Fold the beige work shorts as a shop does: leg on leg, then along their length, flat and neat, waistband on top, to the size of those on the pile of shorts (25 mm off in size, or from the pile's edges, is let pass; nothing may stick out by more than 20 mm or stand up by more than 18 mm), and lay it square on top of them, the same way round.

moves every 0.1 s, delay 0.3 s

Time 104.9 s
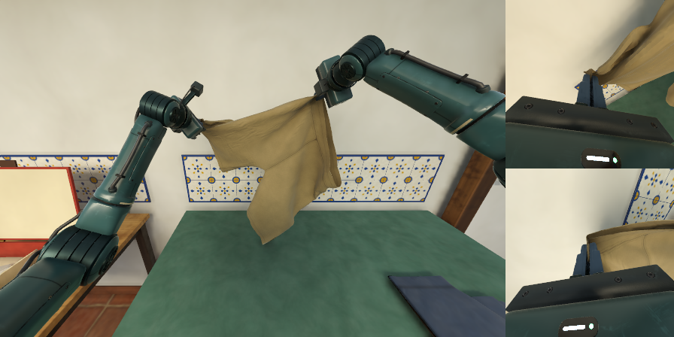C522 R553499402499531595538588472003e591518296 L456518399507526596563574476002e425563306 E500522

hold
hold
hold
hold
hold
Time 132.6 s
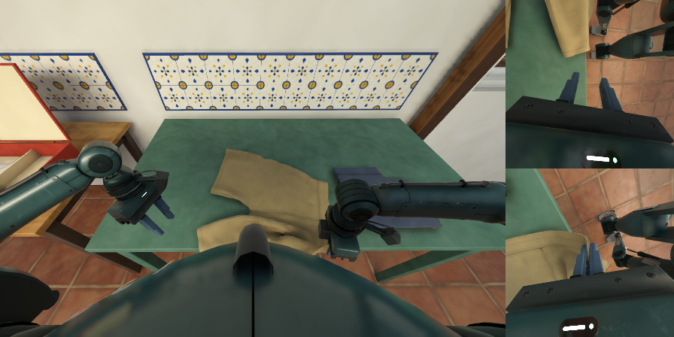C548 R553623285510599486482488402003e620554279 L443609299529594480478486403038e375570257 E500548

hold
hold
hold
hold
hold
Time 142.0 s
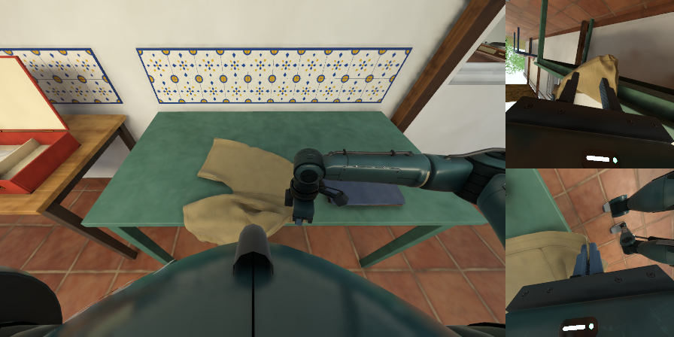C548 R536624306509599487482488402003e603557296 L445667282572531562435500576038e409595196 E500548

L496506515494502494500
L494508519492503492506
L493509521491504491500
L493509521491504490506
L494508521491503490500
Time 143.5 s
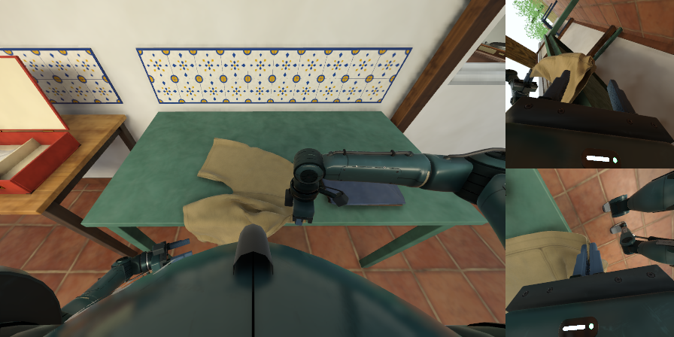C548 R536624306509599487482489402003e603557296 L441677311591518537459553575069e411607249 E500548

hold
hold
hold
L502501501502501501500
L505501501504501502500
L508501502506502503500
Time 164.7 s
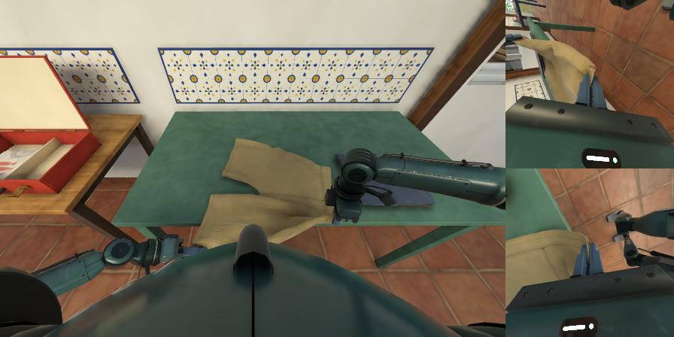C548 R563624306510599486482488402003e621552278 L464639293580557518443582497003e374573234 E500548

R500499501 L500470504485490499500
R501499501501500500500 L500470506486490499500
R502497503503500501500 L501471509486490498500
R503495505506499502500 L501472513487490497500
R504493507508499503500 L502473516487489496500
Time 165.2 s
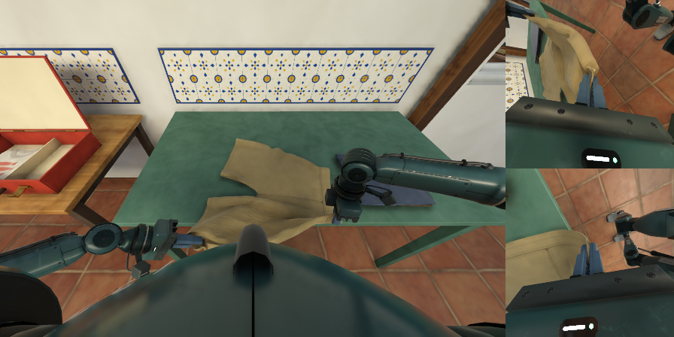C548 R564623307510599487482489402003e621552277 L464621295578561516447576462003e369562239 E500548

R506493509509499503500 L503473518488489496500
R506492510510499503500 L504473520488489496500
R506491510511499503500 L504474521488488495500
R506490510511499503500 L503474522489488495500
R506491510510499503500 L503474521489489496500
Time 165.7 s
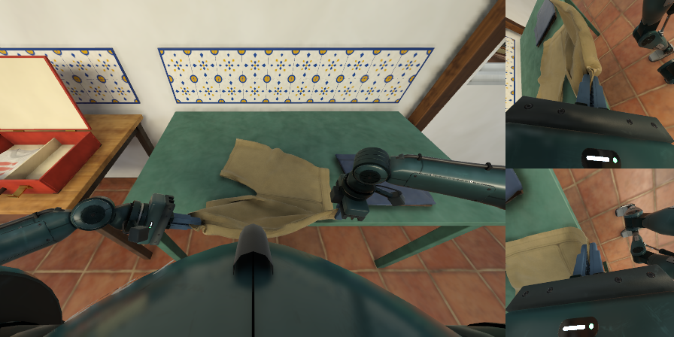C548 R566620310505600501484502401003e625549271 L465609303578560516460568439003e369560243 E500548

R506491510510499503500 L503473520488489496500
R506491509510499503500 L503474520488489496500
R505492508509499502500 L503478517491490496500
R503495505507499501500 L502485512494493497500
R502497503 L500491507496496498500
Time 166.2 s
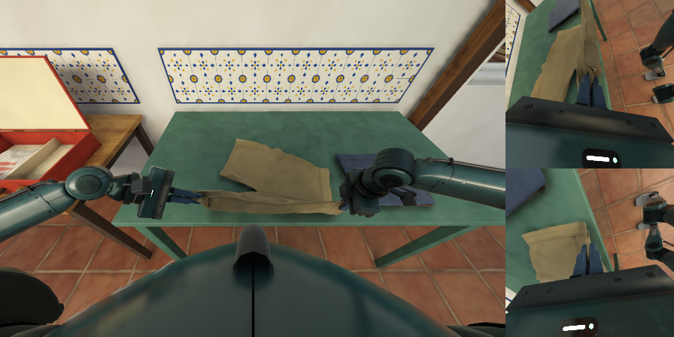C548 R569615316499598521485521403003e630546263 L467594315579558519481554418003e371563249 E500548

hold
hold
hold
hold
hold
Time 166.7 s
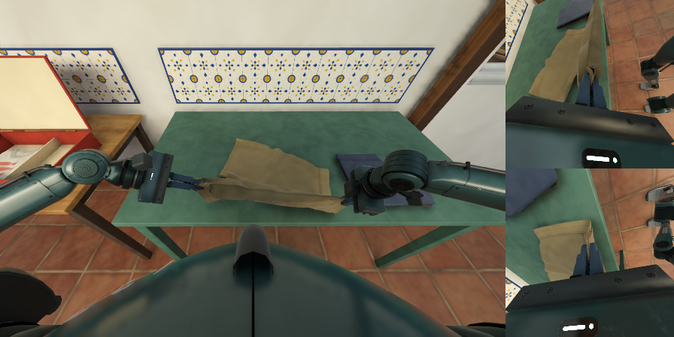C548 R570614317498597526486525404003e631546260 L468590317580557520486550415003e372564252 E500548

hold
hold
hold
R500499501499501500500 L500498505499499500500
R500497504498501500500 L500495511497497499500
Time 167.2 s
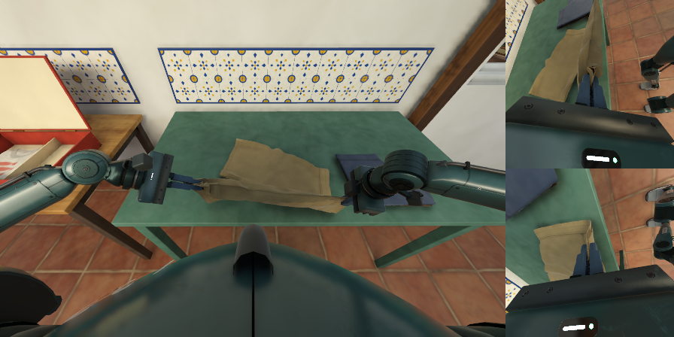C548 R570614317498597525485525404003e631546260 L468590317580557520486550415003e372564251 E500548

R500495507497501500500 L500491520495495498500
R501494508496501500500 L500488525494494497500
R501493510495502499500 L501487528494494497500
R501493510495502499500 L501487528493493497500
R501494510495502500500 L501488529493493498500
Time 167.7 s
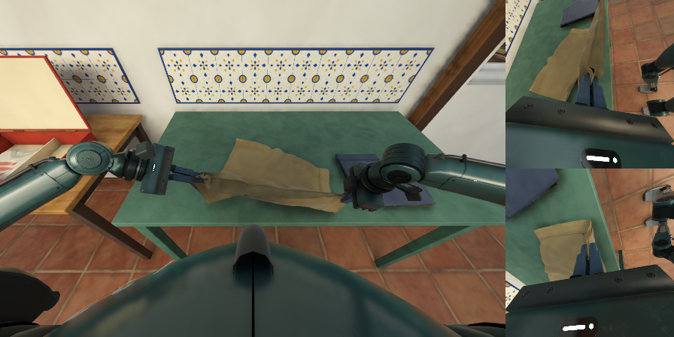C548 R570612319498598521484521403003e630546263 L468587324580556521492545411003e374568257 E500548

R501494510495501500500 L501489528493493498500
R501494510495501500500 L501490528493493497500
R501495511494501500500 L501492528493493497500
R502497512494501500500 L502494529494493497500
R502498513494501500500 L503495530494493498500
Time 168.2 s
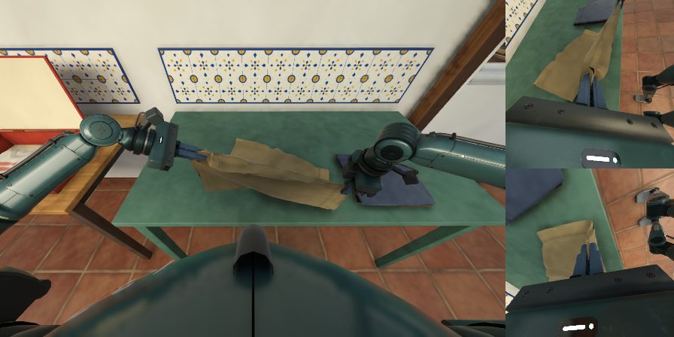C548 R570609325499599512481511402003e627546269 L469581339580556523505533406003e381571268 E500548

R503498512494501500500 L503497530493493498500
R503498513494500500500 L504498530493493498500
R503499514494500501500 L504500529493493498500
R503500514494500501500e490498515 L504500530493493498500e514496519
R503500514493500500500 L504501530493493498500
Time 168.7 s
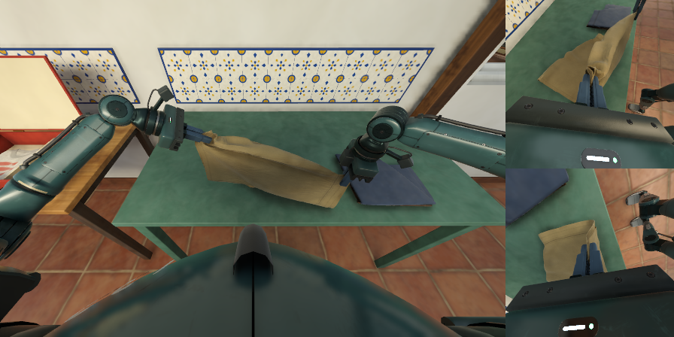C548 R571608332498600501480500402003e623546276 L471579355579555525517520404003e389573280 E500548

R503500514493500500500 L505501530493492498500
R503501514493500501500 L505502530493492498500
R503501514494500501500 L504502529494493498500
R503501511496500500500 L503502522495495499500
R502500507497500500500 L502501514497496500500
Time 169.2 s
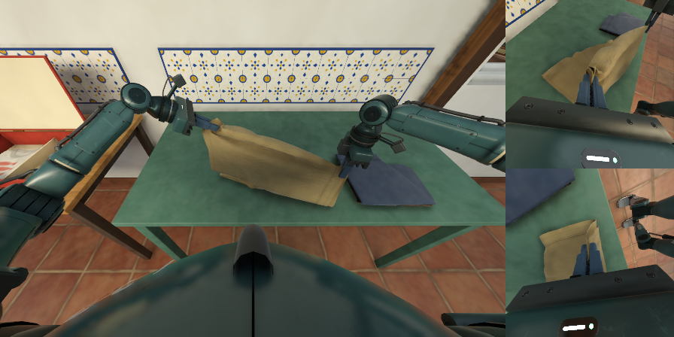C548 R573608339497599488480488403003e617546284 L474580371578556528530506405003e398571290 E500548

L500499506
L499499502500499500500
hold
hold
hold
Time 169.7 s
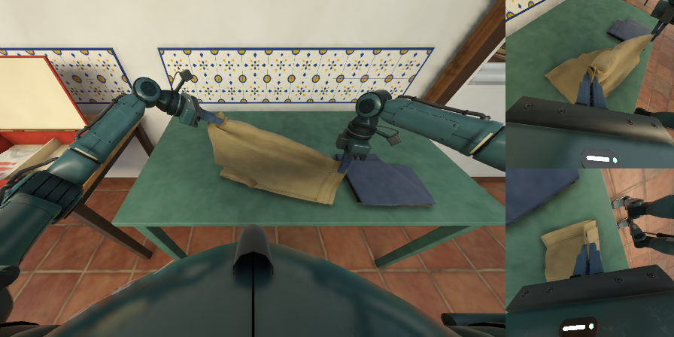C548 R573608343496599483480483403003e614546288 L475580378577556529535501406003e403569295 E500548

hold
L499500499
R500500499
R500500498 L499500498 B502499500
R499500496 L498500497 B504498500
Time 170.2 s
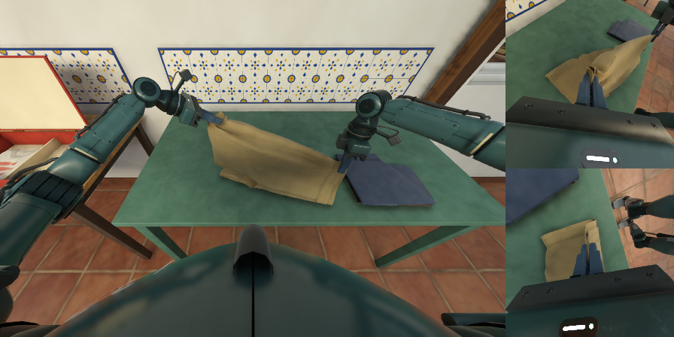C548 R573608342496599484480483403003e614546288 L475580377577556529535501406003e403569295 E500548

R498501495 L497500496 B505498500
R498501494 L497500494 B506497500
R497500493 L496499492 B507497500
R497499492 L496499492 B508496500
R496500491 L495500491 B509496500
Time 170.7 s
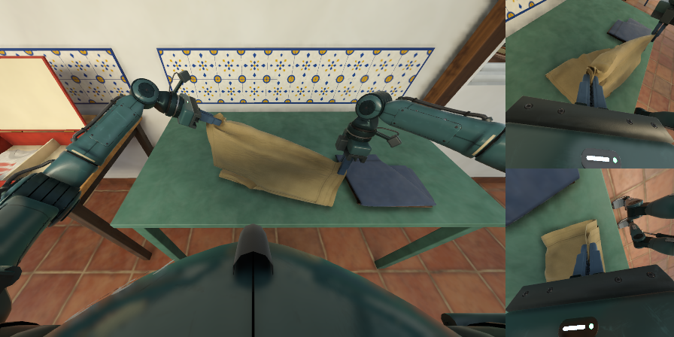C548 R572608340496599484480483403003e615546287 L474580375577556529535500406003e401570293 E500548

R495500489 L495500490 B511495500
R495500488 L494499489 B512495500
R495500488 L494499488 B512494500
R494500487 L494500487 B513494500
R494500486 L494500486 B514494500
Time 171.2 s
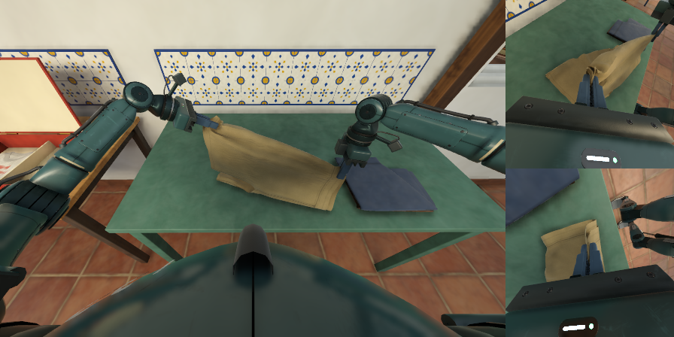C548 R570608335496599484480483403003e617546284 L471580370577556529535501406003e397571288 E500548

R494500486 L493500486 B514494500
R494500485 L493500485 B515493500
R493500484 L493499484 B515493500
R493500484 L493499485 B515493500
R493500484e503498496 L492499485 B515493500
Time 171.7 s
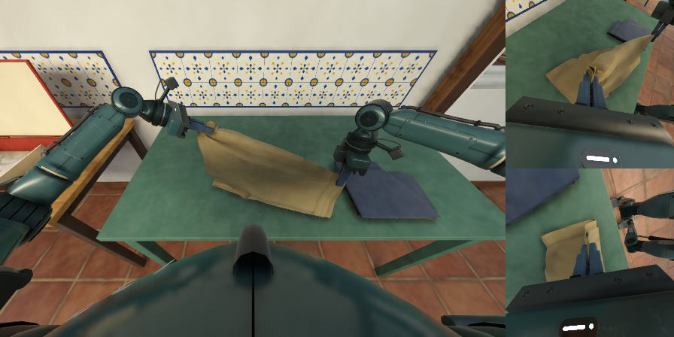C548 R567608328496599484480483403003e619547282 L468580363577556530535501406003e391571283 E500548

R493500484e503497496 L492500484 B516493500
R493500485e502499497 L493500484 B516493500
R494500485e502499497 L493500485 B516493500
R494500485 L493500485 B515493500
R493500485 L493499486 B515493500
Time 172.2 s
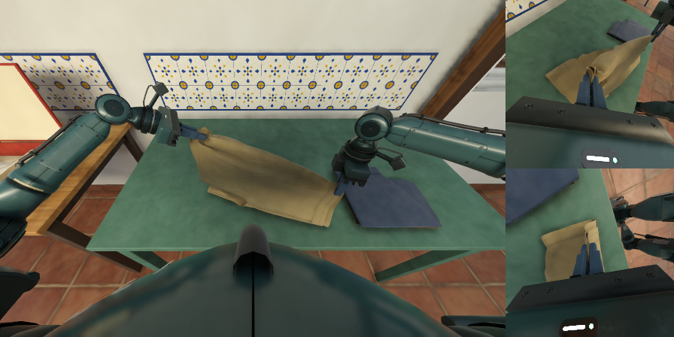C548 R563608320496599484480483403003e621546279 L465580355577556530535501406003e385571276 E500548

R493500485 L493499486 B514493500
R494500486 L493499487 B513494500
R495500487 L494500487 B513494500
R495500488 L494499488 B512494500
R495500489 L495500490 B511495500
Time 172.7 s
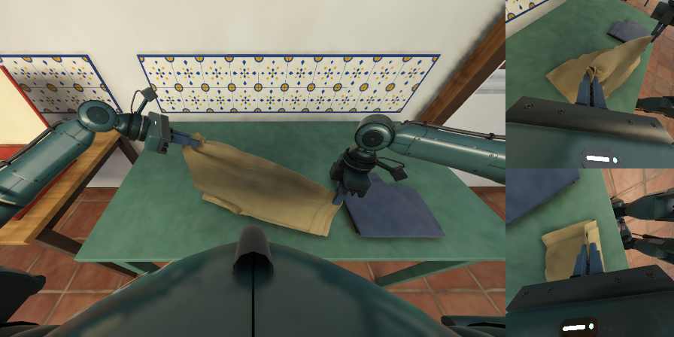C548 R559608312496599484480483403003e622546277 L461580347577556530535501406003e380569269 E500548

R496500490 L496500490 B510496500
R496500491 L495500490 B509496500
R497500492 L495500492 B508496500
R497500493 L497499494 B507497500
R498500494 L498499495 B505498500
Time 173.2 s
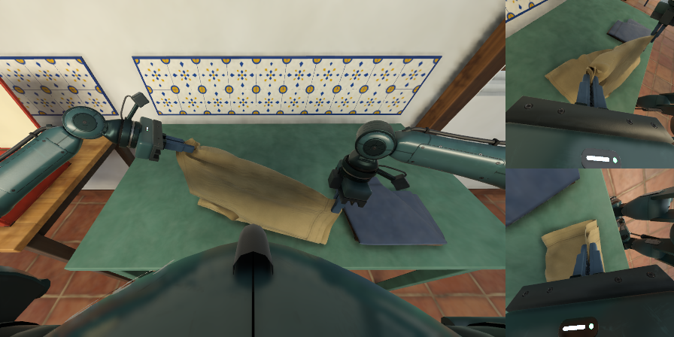C548 R557608307496599484480483403003e623546276 L459580342577556529535501406003e377567263 E500548

R498500496 L497500496 B504498500
R499500497 L498500497 B503498500
hold
R500500499
L499500499
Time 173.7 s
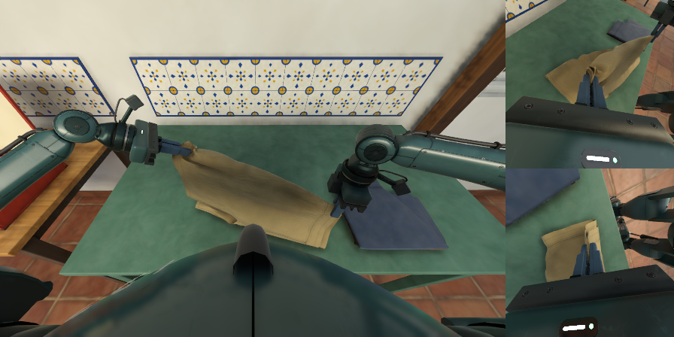C548 R556608304496599484480483403003e623547276 L457580339577556530535501406003e375566261 E500548

hold
hold
hold
L500500500
hold
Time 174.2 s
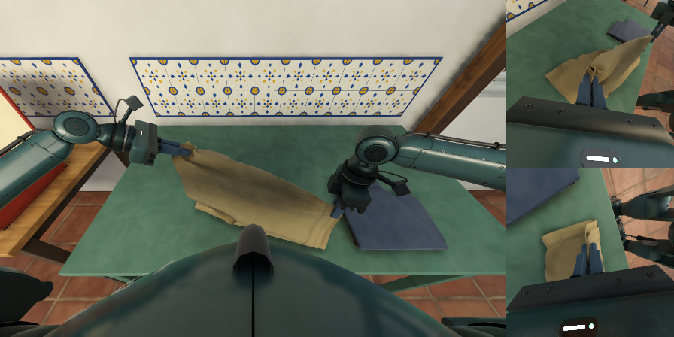C548 R556608304496599484480483403003e623547276 L457580339577556529535500406003e375565261 E500548

R500500500
hold
hold
hold
hold
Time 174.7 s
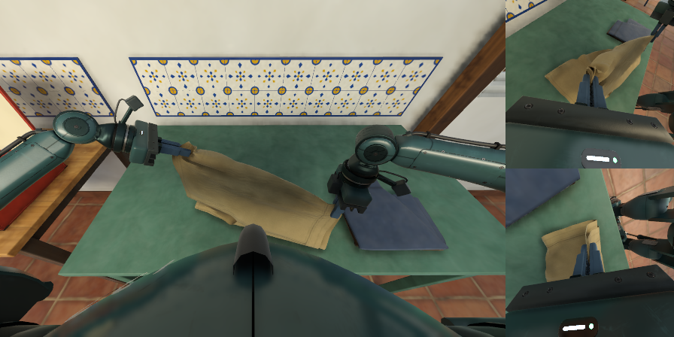C548 R556608304496599484480483403003e623547276 L458580339577556529535501406003e375565261 E500548

hold
R500502501499500500500 L501503504498499499500
R501503503497500501500 L502506508496497498500
R501506506494499501500 L503511514493495498500
R502507509492499501500 L504514518490493497500
R502508509491499502500 L505515520489492496500
R502508509491500502500 L505516520490492497500
R502508509492500501500 L506515519490492497500
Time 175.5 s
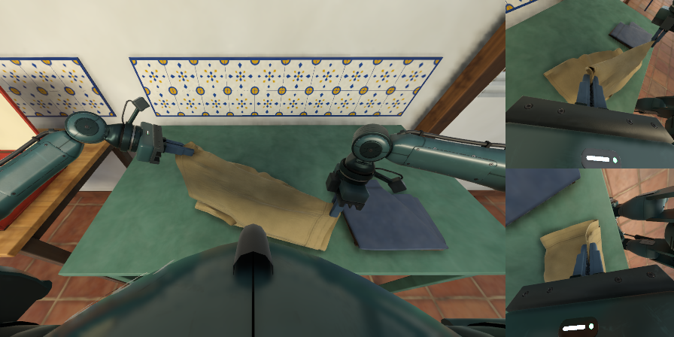C548 R556610307495597475481474405003e621548278 L459585345577556529542488410003e378569265 E500548

R502509510492499501500 L505516519490492497500
R502509509492499501500 L505517519490492496500
R502509509492500502500 L505518519490492497500
R502509509492500502500 L504518518490492497500
R502509509492499501500 L504518517490492497500
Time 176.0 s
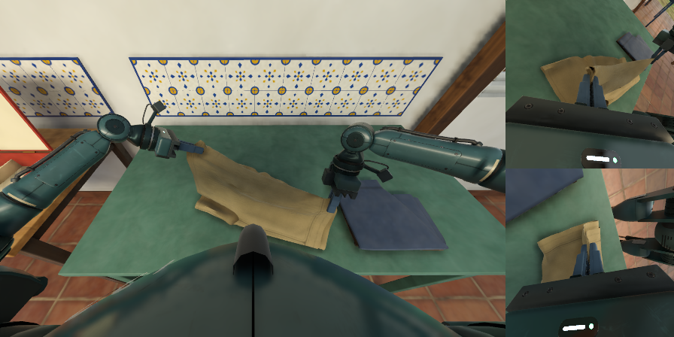C548 R557614311493592461483461410003e617551284 L462593355577557529552471420003e385574273 E500548

R502509509492499501500 L504519516490492497500
R502509509493500501500 L504520516490493498500
R502510508493500501500 L503521516491493498500
R502511508493500501500 L503521516491492498500
R502511508493500501500 L503522515491492498500
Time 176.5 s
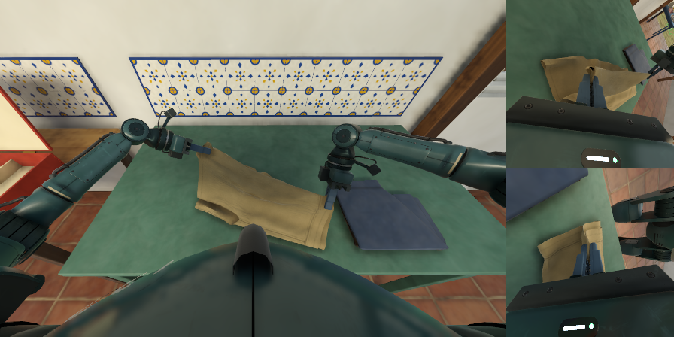C548 R558619316490585448484447416003e611555289 L465603364576559528560454435003e392578279 E500548

R502510509494500501500 L503521515491493497500
R502511509494500501500 L503522515491493497500
R502511508493500502500 L503522515490492498500
R503511508493500502500 L504522515490492498500
R503510508494500501500 L503521514491493498500
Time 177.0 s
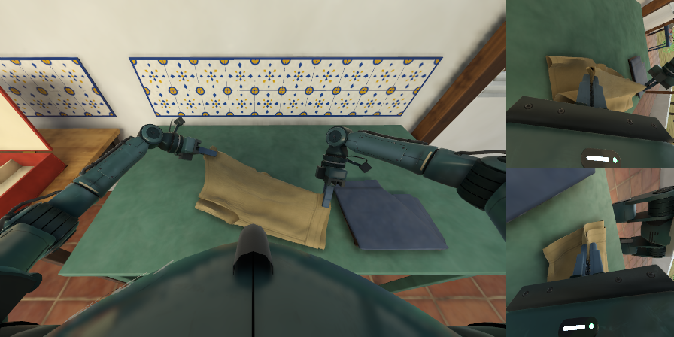C548 R559625321489578438486437423003e604559294 L466614372575560528565441452003e401581285 E500548

R502508506495500500500 L502516511494494499500
R500505504497499500500 L501510507496496499500
R500502502
R500501500500500500500 L500501500
R501500500 L500500500
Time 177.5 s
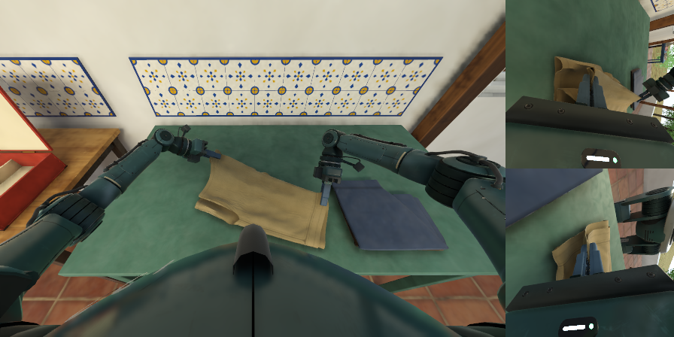C548 R560629324487571431487429430003e596563298 L468623379574561528567433468003e409582290 E500548

hold
hold
hold
hold
R500501499499500500500 L500502500
R500504499498500500500 L500505501
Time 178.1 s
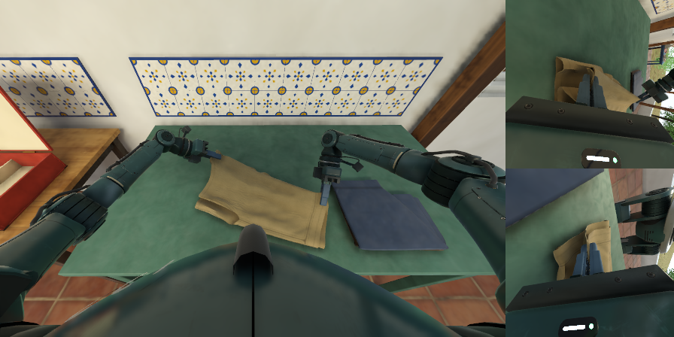C548 R560629324487571431487430430003e596563298 L468624379574561528567433468003e410582290 E500548

R499507499497500501500 L500510502
R499508498497500501500 L500512502500500499500
R499509497497500501500 L501513502
R500509497497500500500 L501513502500500499500
R499509498497499500500 L501513503
R499508499497499501500 L501513502501499499500
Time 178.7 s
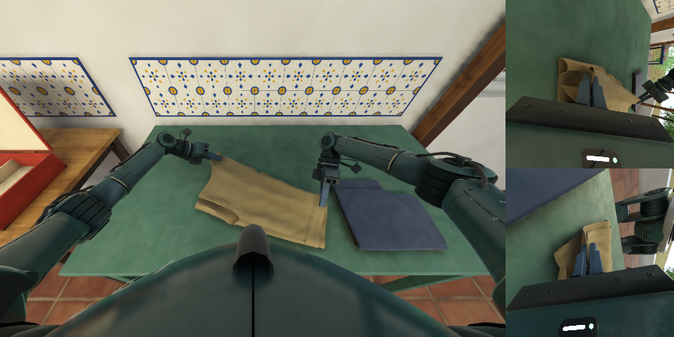C548 R560632324486568428488427433003e593566299 L468628379575561528567432468003e413583291 E500548

R500507499 L500510502
R500504499499500500500 L500507501
R500502499
hold
hold
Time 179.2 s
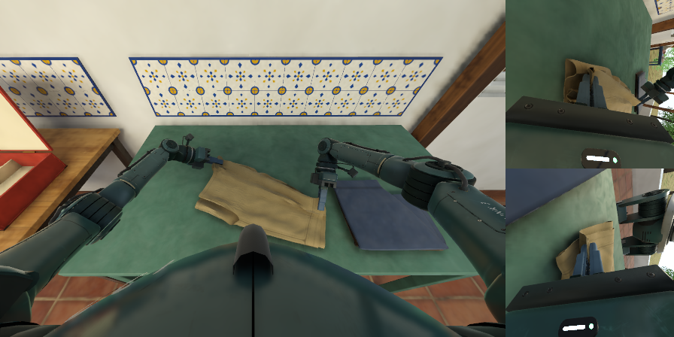C548 R560636323486565425489424436003e589568300 L469634381575559529566432468003e417585292 E500548

hold
R500500502 L500500501
R500499503 L501500502
R501499505499500500500 L501499505
R502499506 L502499506500501499500
R501499507 L502499507
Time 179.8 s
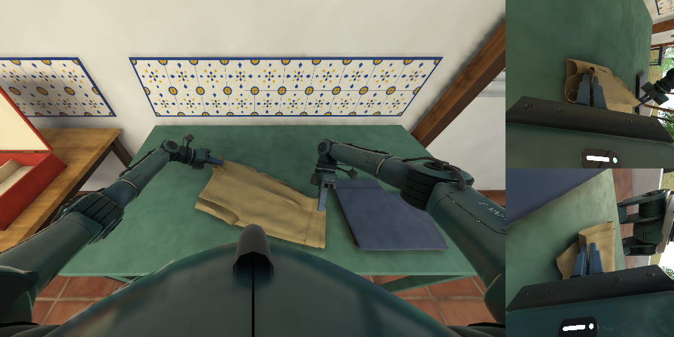C548 R560637323486565425489424436003e588569300 L469634381575559529566432468003e417584292 E500548

R501499507 L502499506
R501499505 L501499505
R500499503 L501499504
hold
R500500500
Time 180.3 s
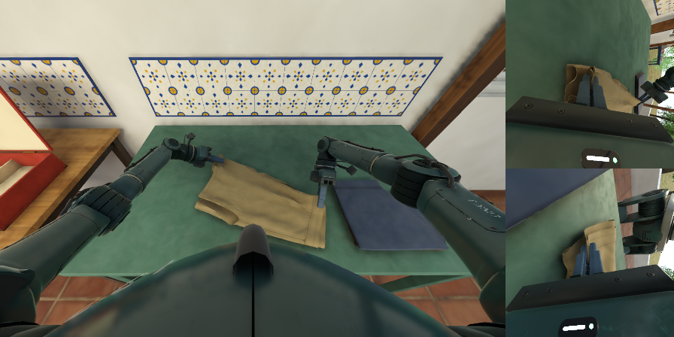C548 R561636327486564424488423437003e583569302 L470634384576559528565431468003e421582296 E500548

R500500500500501500500
hold
hold
R500500499500500500515 L500500500500500500516
hold
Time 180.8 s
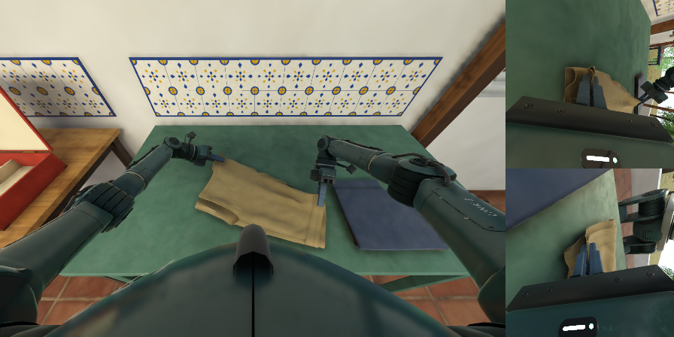C548 R561636327486564425488423437003e583569302 L470634385576559528565431468003e422582297 E500548

R500500500
hold
hold
hold
hold
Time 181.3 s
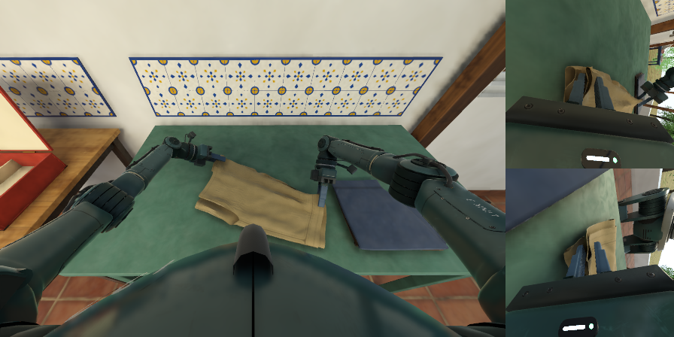C548 R561636327486564425488423437018e583569302 L470634385576559528565431468019e422582297 E500548

hold
R503500500 L496499499
R506499500500500500503 L493497497
R510497500 L488495495
R512496500 L485493494500500500503
R514495501 L484492494
R514495501e507493499 L484491494
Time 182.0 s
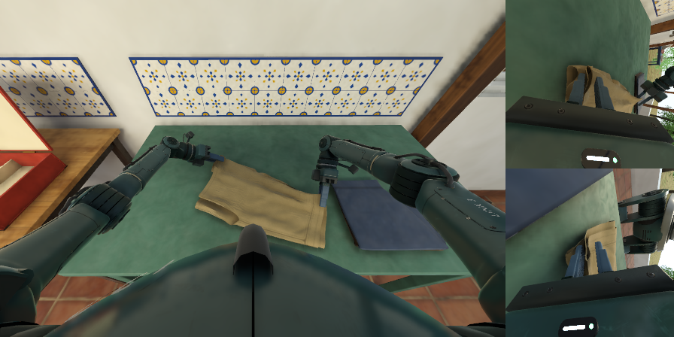C548 R563635327486564425488423437021e584568302 L467632384576559528565431468019e419582295 E500548

R513494500501500500500 L485491493e482497493
R511493499503500500503 L487489493501501501500
R509491499505500499500 L490487493502502502500
R506488499506500499504 L492486493502503502504
R504486499507500499500 L494484492503503503500
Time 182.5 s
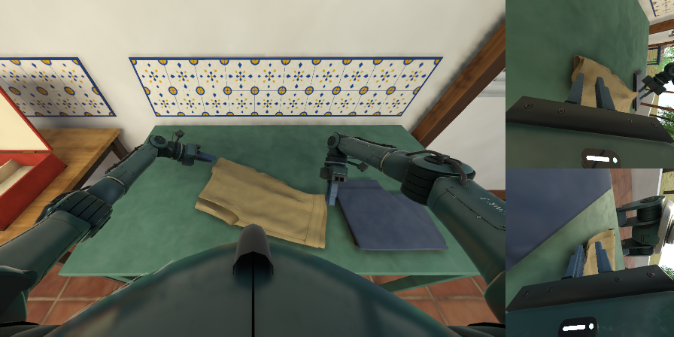C548 R570632327486565426488424436022e590565301 L459628380576559528565432467022e410582291 E500548

R503486498508500498500 L495483492503503503505
R503486497508500498500 L495484492503504503500
R502485498508500499504 L495483492503504503500
R502485498508500499500 L496483492503503503500
R503485498509500499500 L496483492504503503504
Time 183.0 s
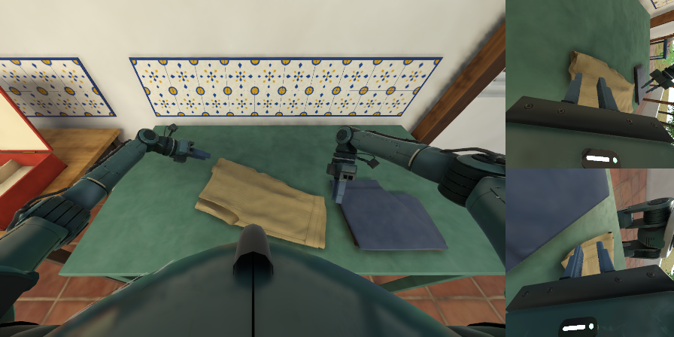C548 R572626326488575435486434426026e603559295 L455620376574562527567437460028e402580287 E500548

R503485498509500498500 L495483492504504503500
R503486497508500498503 L495484493503504503500
R502489498506500499500 L497487495502503502500
R501493499503500500500 L498492496
R500497500501500500500
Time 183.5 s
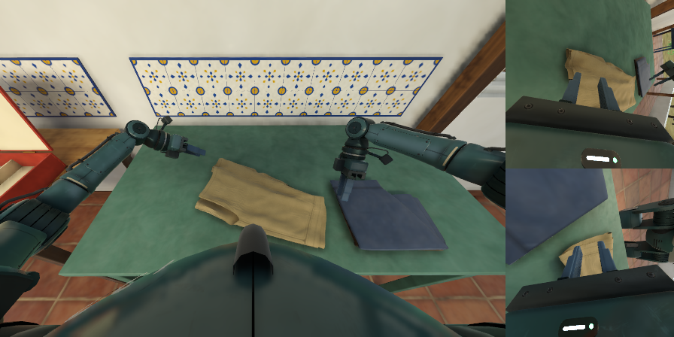C548 R573618324491585449485448416033e612553289 L453610372572564527568445451032e396577284 E500548

L500499500500500500500
L501500500
hold
hold
hold
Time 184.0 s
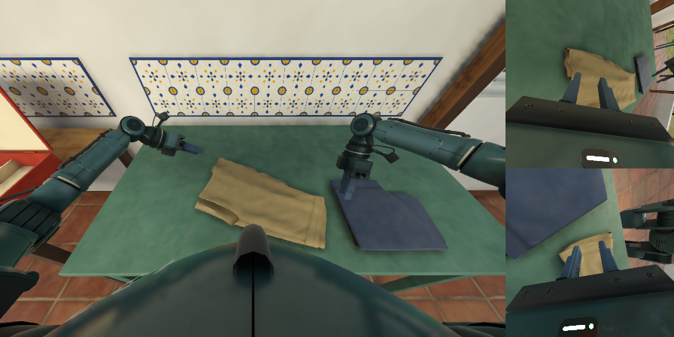C548 R573616324491586451485450415033e614552287 L452609371572565527568446450032e394576283 E500548

L499500499503502500500
L498501498506505501504
L496502497509508502500
L495502496511510502506
L494503495512511502500
L494503494513511502500
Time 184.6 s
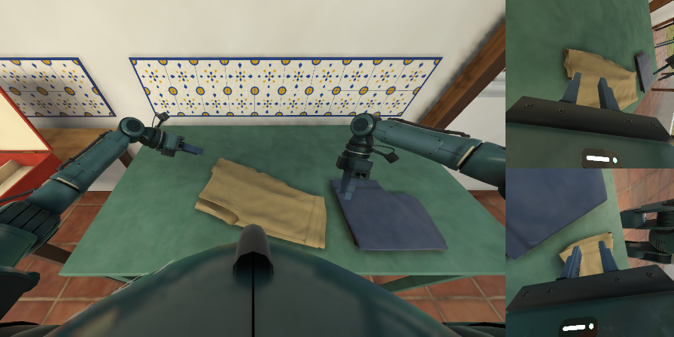C548 R573616324491586450485450415033e614552287 L452609370572564527565449444036e394577282 E500548

L494502495513512502500
L494503494513512502505
L495502495513512502500
L495503494513511503500
L495503494513511503500
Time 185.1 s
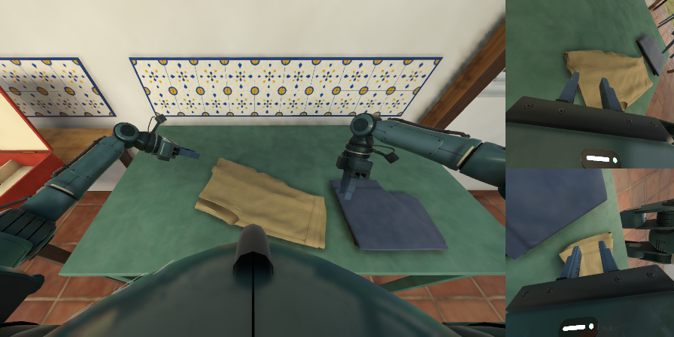C548 R573616324491586450485450415033e614552287 L449610368576560526553467422042e392579279 E500548

L494502495513511502504
L494503495513512502500
L495503494513512502503
L495503494513511502500
L495503494513511502500
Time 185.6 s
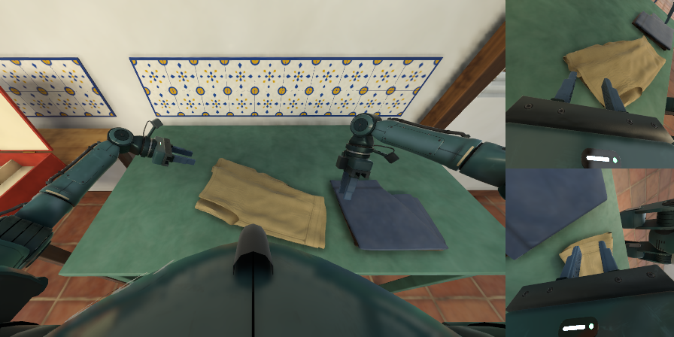C548 R573616324491586450485450415033e614552287 L446612365579557525537490407047e392580276 E500548

L495504495513511502500
L495504495513511502504
L496505495513511502500
L497505495513511502500
L497505495514511502500
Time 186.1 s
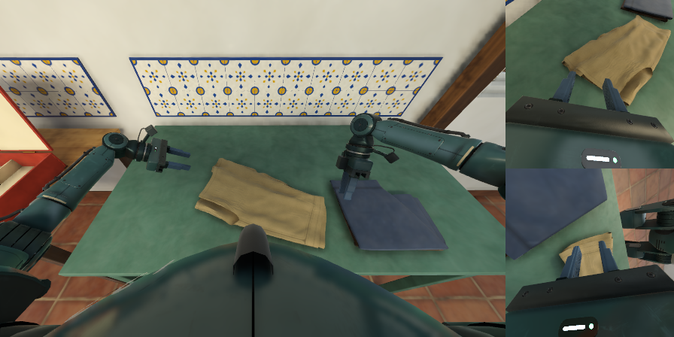C548 R573616324491586450485450415033e614552287 L443614362582553522515517403054e392582274 E500548

L497505495514511501500
L497506495514511501500
L498507496514510501504
L499507496514510501500
L499508496514510501500
